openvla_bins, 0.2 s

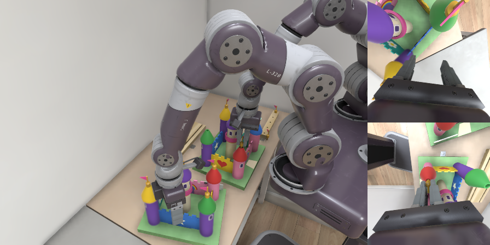R 207 65 905, 3 80 59, -94 -18 29, 12. L -29 241 711, 4 81 59, 34 54 -77, 64. Base. Camera 784, -3 -81 -59

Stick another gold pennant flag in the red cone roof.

128 131 130 128 128 128 0 128 128 128 128 128 128 175 128 128 128
